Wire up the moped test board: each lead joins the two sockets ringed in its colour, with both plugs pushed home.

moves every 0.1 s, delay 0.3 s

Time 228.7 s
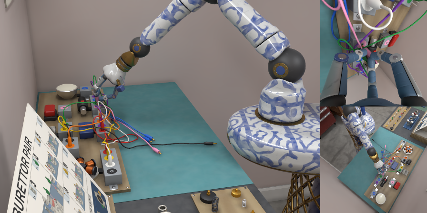C525 R442643592433574507427432506011t500474647i506496639m495497639e546546577

R500500500
hold
hold
hold
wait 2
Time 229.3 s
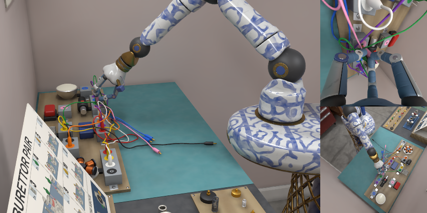C525 R442643592433574507427432506011t500474647i506496639m495497639e546546577

hold
hold
hold
hold
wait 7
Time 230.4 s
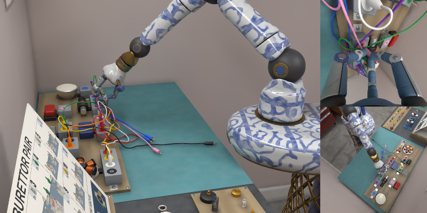C525 R442643592433574507427432506011t500474647i506496639m495497639e546546577

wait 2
R501500500499500502500
R501501501498500505500
R501503501
R500504500
R500505499
R501505500
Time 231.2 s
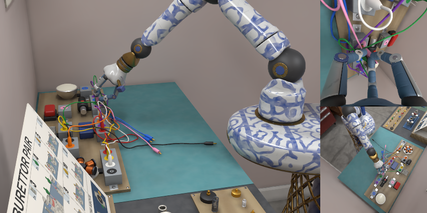C525 R442643592430571506429430508011t500474647i506496639m495497639e548546580

R501504500
hold
Rt500501500
hold
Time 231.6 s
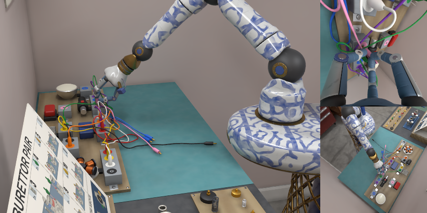C525 R442645592429571506430429507010t500474647i506496639m495497639e547547580

hold
hold
Rt500501500
Rt500502499
hold
